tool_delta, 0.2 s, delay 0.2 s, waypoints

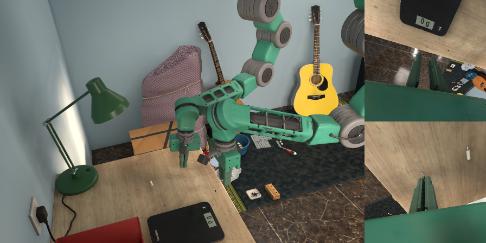R -70 798 984, -14 99 -7, -97 -15 -17, 3. L 71 700 775, -2 100 0, -32 0 95, 18. Base. Camera 1721, -5 52 86, 100 9 0

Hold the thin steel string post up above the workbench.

R501501481483506511497 L495503508500500494500 B500500500
